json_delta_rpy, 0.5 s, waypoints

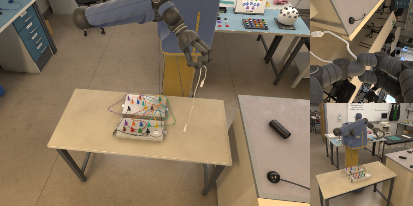R 779 -20 660, 61 56 -56, 34 45 82, 0, tips 0 -5 156, 15 2 158, -15 5 158. Base. Camera 1490 -229 1249, -64 -1 -77, -1 100 0

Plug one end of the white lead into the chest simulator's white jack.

{"arm": {"position": {"x": 5.9, "y": 49.7, "z": -101.1}, "rotation": {"roll": -6.4, "pitch": 4.8, "yaw": 3.3}, "thumb": {"thumb_x": 0.0, "thumb_y": 18.5, "thumb_z": -14.0}, "index": {"index_x": 0.0, "index_y": -14.0, "index_z": -10.0}, "middle": {"middle_x": 0.0, "middle_y": -16.6, "middle_z": -9.9}}}
